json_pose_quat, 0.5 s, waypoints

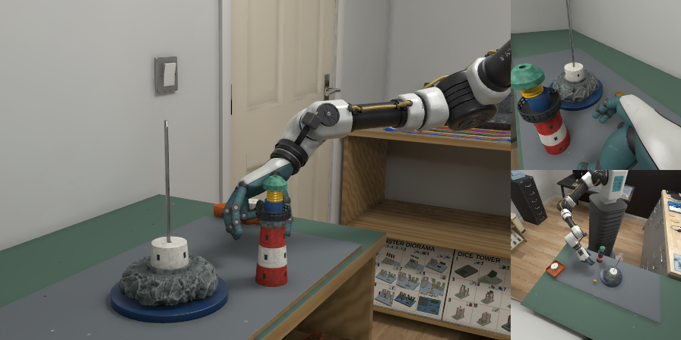R 449 -395 921, 8 56 -83, 99 -11 3, 70, tips 15 4 124, 24 89 125, 6 90 126, -10 40 66, -22 39 59. Base. Camera 764 613 1268, -28 -93 -22, -96 29 1
{"arm": {"position": [0.449, -0.395, 0.921], "rotation": [0.188, -0.708, -0.642, -0.228], "gripper": 0.070, "thumb": [0.015, 0.004, 0.124], "index": [0.024, 0.089, 0.125], "middle": [0.006, 0.090, 0.126], "ring": [-0.010, 0.040, 0.066], "little": [-0.022, 0.039, 0.059]}, "base": [0.000, 0.000, 0.000]}

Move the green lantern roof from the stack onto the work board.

{"arm": {"position": [0.449, -0.370, 1.034], "rotation": [0.068, -0.712, -0.694, -0.081], "gripper": 0.071, "thumb": [0.015, 0.003, 0.124], "little": [-0.021, 0.040, 0.059]}}
